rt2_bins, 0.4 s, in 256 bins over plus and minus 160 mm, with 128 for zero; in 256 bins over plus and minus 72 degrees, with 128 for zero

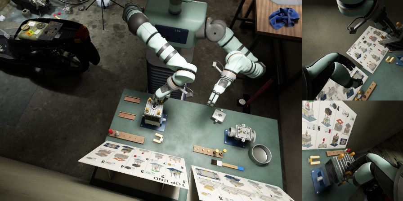R 539 38 205, -1 0 -100, 46 -89 0, 16, tips 13 25 104, 19 52 105, 5 54 106. L 508 259 242, 41 -13 -90, -86 26 -43, 37, tips 12 -14 105, 17 -64 105, 4 -64 106. Base. Camera 933 94 969, -45 -12 -89, -24 97 -1

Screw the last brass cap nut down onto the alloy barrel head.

0 129 128 127 128 128 147 186 128 128 128 129 128 128 128 128 128 128 128 128 128 128 128 138 128 128 128 128 128 128 128 128 128 128 128 128
